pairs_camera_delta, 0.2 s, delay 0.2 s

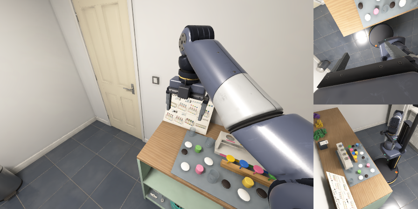R 100 26 401, 0 84 55, 86 28 -43, 110. Base. Head 31 33. Camera 762, 0 -84 -55

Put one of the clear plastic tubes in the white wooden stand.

position x=+0 y=+0 z=+1 | base forward=+12 left=-39 turn_left=+1.7
